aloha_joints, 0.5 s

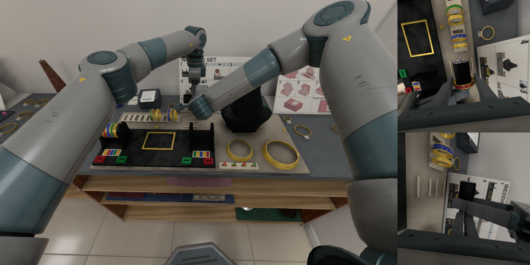R joints 111 16 -127 114 -146 78 35, 741 -90 149, 87 -12 -47, 47 -6 88, 4. L joints 97 -6 -94 41 -82 92 -51, 750 -59 143, 0 1 -100, 99 -13 0, 62. Torso joints 673. Base. Head -6 46. Camera 137 -10 549, 69 -7 -72, -11 -99 0
[1.695, -0.104, -1.641, 0.715, -1.434, 1.611, -0.887, 0.48, 1.931, 0.283, -2.223, 1.985, -2.547, 1.370, 0.606, 0.03, 0.673, 0.000, 0.000, 0.000, -0.108, 0.799]

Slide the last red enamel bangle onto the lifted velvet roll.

[1.695, -0.099, -1.641, 0.724, -1.433, 1.612, -0.875, 0.58, 1.931, 0.283, -2.222, 1.986, -2.548, 1.370, 0.606, 0.00, 0.673, 0.000, 0.000, 0.000, -0.108, 0.799]
